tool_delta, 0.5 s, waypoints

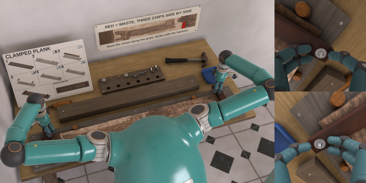R 446 1334 1141, 0 100 0, -24 0 -97, 31, tips 0 -26 129, 12 22 131, -12 22 131. L -444 1335 861, -1 100 -1, -73 0 68, 30, tips 0 24 129, 12 -25 130, -12 -22 130. Base. Camera 1376, 0 77 64, 100 0 0

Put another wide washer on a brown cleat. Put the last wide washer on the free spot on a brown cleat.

R495500464500500498502t500502500i500504500m500503500 L496501467500499499495t500497500i500502499m500501499 B500500500
